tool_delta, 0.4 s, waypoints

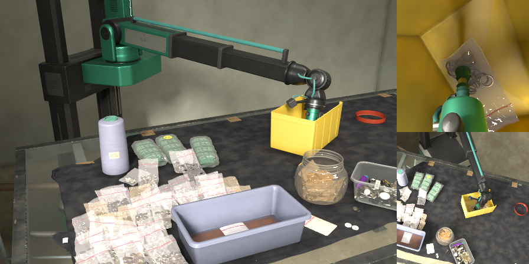R 354 531 1247, -17 95 -27, -60 12 79, 40. Camera 558, -1 37 93, 100 2 0

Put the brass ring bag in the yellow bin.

R549492351528479506500
